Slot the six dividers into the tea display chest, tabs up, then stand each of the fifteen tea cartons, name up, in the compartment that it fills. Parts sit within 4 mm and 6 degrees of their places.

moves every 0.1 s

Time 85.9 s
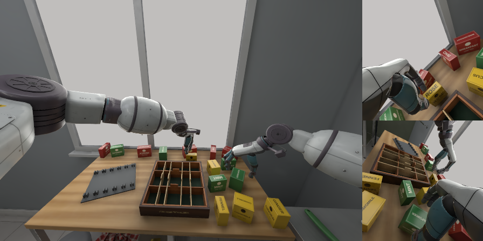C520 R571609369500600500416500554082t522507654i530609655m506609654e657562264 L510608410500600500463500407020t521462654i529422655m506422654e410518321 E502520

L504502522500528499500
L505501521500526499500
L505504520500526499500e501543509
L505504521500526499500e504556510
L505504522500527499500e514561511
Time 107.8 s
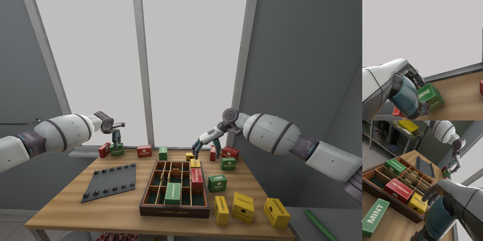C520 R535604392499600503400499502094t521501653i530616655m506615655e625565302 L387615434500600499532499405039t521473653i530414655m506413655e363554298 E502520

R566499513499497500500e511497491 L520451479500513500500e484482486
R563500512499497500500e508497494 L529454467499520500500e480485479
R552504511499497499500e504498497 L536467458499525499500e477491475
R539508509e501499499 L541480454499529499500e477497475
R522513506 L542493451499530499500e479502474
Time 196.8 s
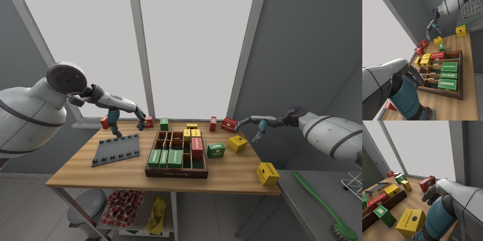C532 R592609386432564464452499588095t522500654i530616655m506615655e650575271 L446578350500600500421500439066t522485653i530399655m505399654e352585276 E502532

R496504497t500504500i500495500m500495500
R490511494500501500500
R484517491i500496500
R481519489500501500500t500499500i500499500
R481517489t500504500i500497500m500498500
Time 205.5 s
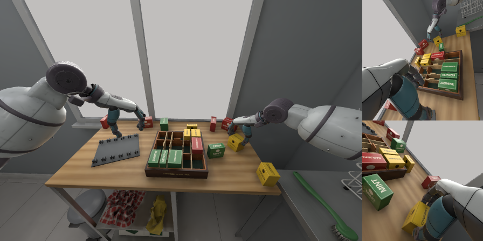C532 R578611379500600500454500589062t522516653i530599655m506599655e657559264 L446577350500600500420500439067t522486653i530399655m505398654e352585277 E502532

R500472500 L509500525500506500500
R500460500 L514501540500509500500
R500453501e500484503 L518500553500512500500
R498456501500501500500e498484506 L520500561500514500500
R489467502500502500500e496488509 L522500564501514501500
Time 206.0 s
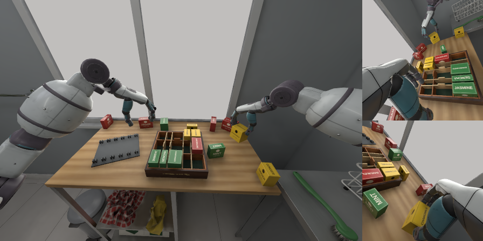C532 R578591379500600501455499589062t522516653i530599655m506599655e657553265 L454578372501600499411500454073t522489653i530395655m505395654e368585295 E502532

R477481503499504500500 L522502564501514501500
R460492505500507500500 L522510564502514500500
R446497507500509500500 L521520565502514500500
R438500508500510500500e472500541 L520534564502514500500
R435499508500510500500e467497544 L519544561502514500500
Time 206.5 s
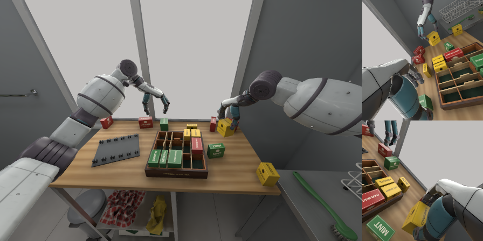C532 R556587382500600500467500594062t522516653i530599655m506599655e648552280 L465586407501600499402500479074t522489653i530395655m505395654e395579316 E502532

R435499507500510500500e462498545 L516549549502511501500
R435499507501510500500e458499545 L512544536502508501500
R435499507501511500500e454498544 L506531520
R434500506501511499500e450498543 L502518508
R434500507501510499500e446497541 L499506502502500500500
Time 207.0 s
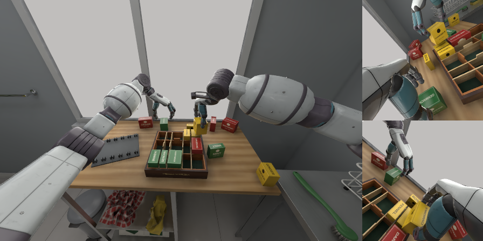C532 R521586386500600500486500599062t522516653i530599655m506599655e625551303 L471605423500600499400500492074t522489653i530395655m505395654e412577323 E502532

R436503507500510500500e445498537 L498503499
R444504506500509500500e450499530
R454503505501507500500e456499523
R471502503501505500500
R485501502
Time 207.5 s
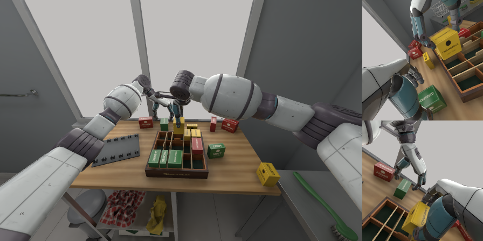C532 R495588389500600500501500600062t522516653i530599655m506599655e601551318 L471606423500600500400500492074t522489653i530395655m505395654e412578323 E502532

hold
R500500500500500500500
hold
hold
hold
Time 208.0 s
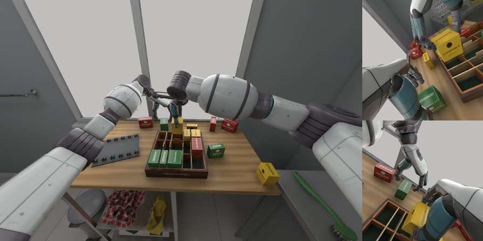C532 R493588390500600500502500600062t522516653i530599655m506599655e599551319 L470606423500600500400500492074t522489653i530395655m505395654e412578323 E502532

hold
R500502499t500517498i499489499
R500504499501500500500
R500506499
R500506499501501500500
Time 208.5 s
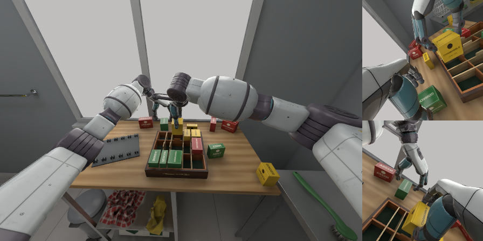C532 R493590389500600501502499600062t522516653i530599655m506599655e600552319 L470606423500600500400500492074t522489653i530395655m505395654e412578323 E502532

R500510499
R500513500
R500515500
R500514500
R500512500e500503500
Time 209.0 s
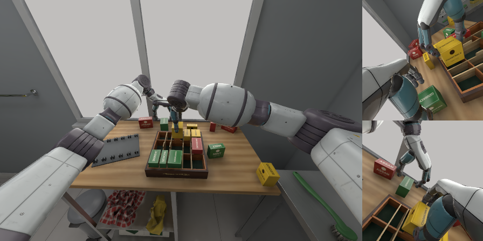C532 R493597389500600501503499600062t522516653i530599655m506599655e600556318 L470606423500600500400500492074t522489653i530395655m505395654e412578323 E502532

R500510500
R500509500
R500510499
R500514500
R500518500
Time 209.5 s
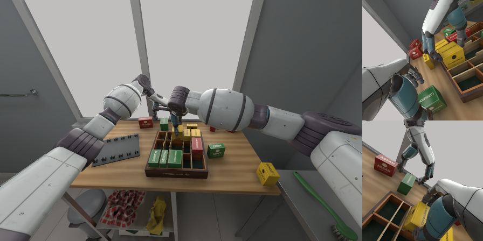C532 R493603389500600501503499600062t522516653i530599655m506599655e600558318 L470606423500600500400500492074t522489653i530395655m505395654e412578323 E502532

R500516500
R500511500
R500506500
hold
L500500500
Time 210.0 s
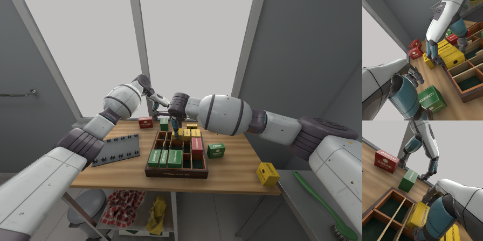C532 R493608389500600501503499600062t522516653i530599655m506599655e600562317 L470606423500600500400500492074t522489653i530395655m505395654e412578323 E502532

hold
hold
Le494492500
Le488485500
Le485481500
Le486482500
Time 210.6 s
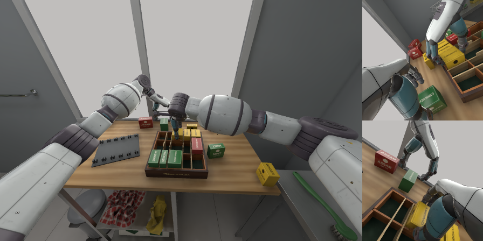C532 R493608389500600501503499600062t522516653i530599655m506599655e600562317 L471606423500600500400500492074t522489653i530395655m505395654e408573323 E502532

Le488481500
Le489481500
Le491482501
L500500500e492481501
Le492479500
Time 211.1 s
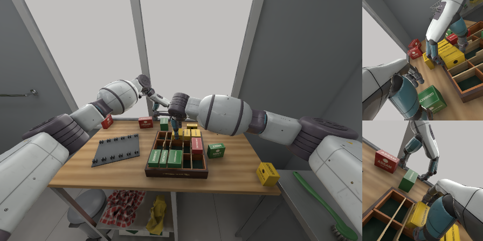C532 R493608389500600501503499600062t522516653i530599655m506599655e600562317 L471606423500600500400500492074t522489653i530395655m505395654e403562323 E502532

Le494479501
Le495482500
hold
hold
Rt499517498i500489499
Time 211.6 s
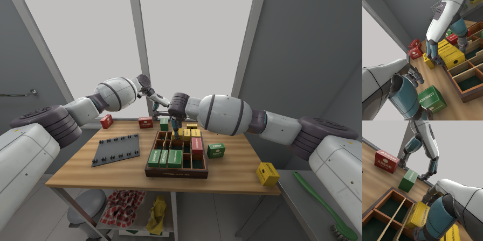C532 R493608389500600501503499600062t522516653i530599655m506599655e600562317 L471606423500600500400500492074t522489653i530395655m505395654e401555323 E502532

hold
hold
L500504500t500497500i500502500m500502500
L500509500t500494500i500505500m500505500
L500514500
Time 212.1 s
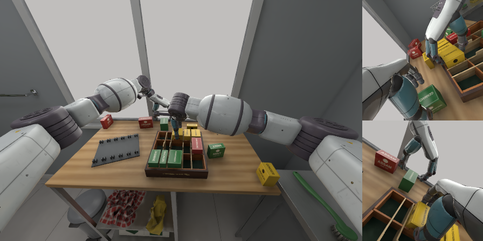C532 R493608389500600501503499600062t520516653i530598655m506599655e600562317 L471607423500600500400500492071t522488653i530396655m505396654e401556323 E502532

L499516501t500499500i500501500m501500500
L500513500t500496500i500503500m500501500
L500507500t499500500i500501500m500502500
L500503500t500498500i500502500m500501500
Lt500493500i500505500m500503500
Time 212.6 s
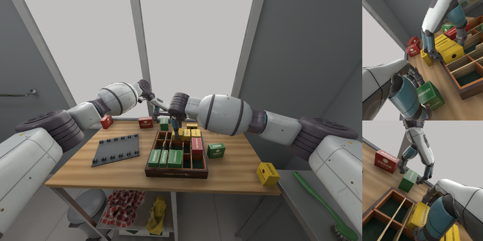C532 R493608389500600501503499600062t520516653i530598655m506599655e600562317 L470613423500600500400500492062t521483653i530401655m506400654e401559323 E502532

Lt500501500i500501500m500501500
Rt502517498 Lt500502500
Rt501513499i500492499m500495499 Lt500499500i500502500m500502500
R500501500t500504500i500497500m500498500 Lt500494500i500507500m500505500
Rt499500500i500501500m500501500 Lt500490500i500510500m500508500
